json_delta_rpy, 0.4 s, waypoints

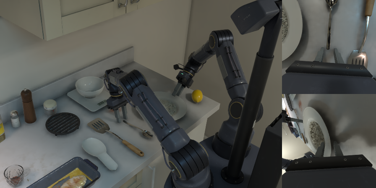R 486 -304 29, -3 74 -67, 3 -67 -74, 30. L 556 27 14, -26 0 -97, 1 100 0, 32. Camera -364 960 1054, 54 -63 -56, -74 -68 4

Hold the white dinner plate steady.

{"right": {"position": {"x": 0.1, "y": -0.2, "z": 0.2}}, "left": {"position": {"x": -46.1, "y": -1.6, "z": 15.8}}}
